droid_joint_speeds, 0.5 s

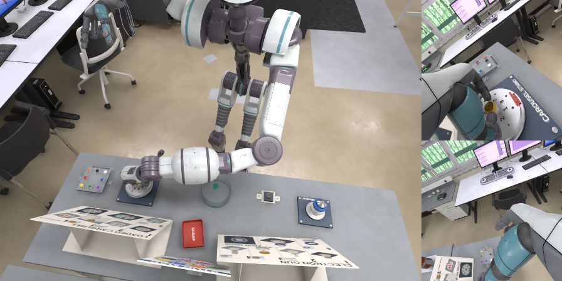R joints 33 124 20 135 -86 81 -17, 507 -363 592, 73 24 -64, 1 -94 -34, 85, tips 21 -14 152, 22 129 153, 9 54 93. L joints 81 13 -75 77 77 -54 -22, 728 -206 43, 1 -5 -100, -21 98 -5, 14, tips 24 -34 133, 26 -82 136, 9 -54 93. Torso joints 514. Camera 1058 344 1104, -53 -26 -81, -42 91 -2

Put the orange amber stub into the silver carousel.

[0.10, -0.10, -0.16, -0.06, 0.28, -0.27, 0.17, 0.28, 0.000, 0.000, 0.000, 0.000, 0.000, 0.000, 0.000, 0.000, 0.000, 0.00, 0.00, 0.00, 0.00, 0.00, 0.00, 0.00, 0.88, 0.000, 0.000, 0.000, 0.000, 0.000, 0.000, 0.000, 0.000, 0.000, -0.002]
